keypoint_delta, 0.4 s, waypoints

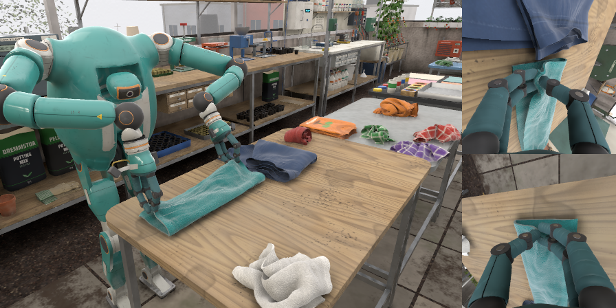R -206 455 727, 19 96 -18, -68 26 68, 0, tips 0 -7 144, 12 7 146, -12 4 146. L 10 467 1033, 47 76 -44, 57 -64 -51, 0, tips 0 8 143, 12 -10 145, -12 -8 145. Base. Camera 1317, 0 39 92, 100 1 0

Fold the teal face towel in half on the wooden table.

R490500507501501501501501501t500501499i500499499m500500500 L494501507500500500500500500t500482489i500517492m500515493 B501500500
